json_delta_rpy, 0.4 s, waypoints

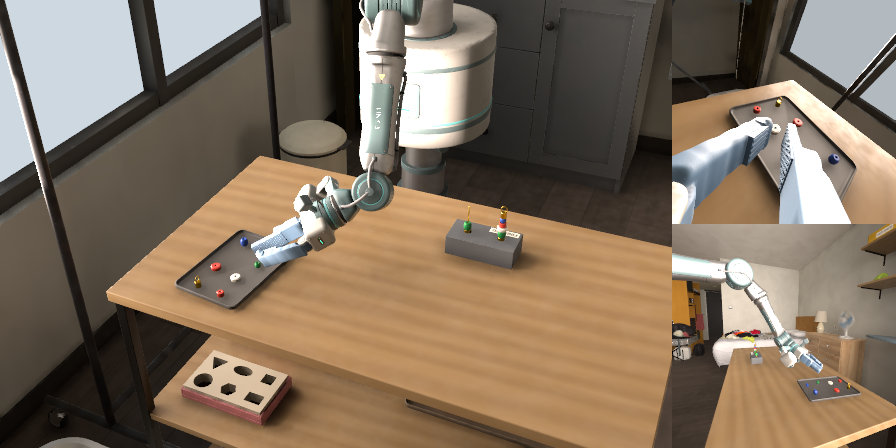R 770 79 63, 60 -66 -44, -71 -70 8, 16. Base. Camera 1719 968 989, -67 -49 -56, -58 82 -3

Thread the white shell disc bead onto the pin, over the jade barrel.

{"arm": {"position": {"x": 14.6, "y": -14.5, "z": 2.5}, "rotation": {"roll": -0.1, "pitch": 0.2, "yaw": 8.8}, "grip": 0.29}}
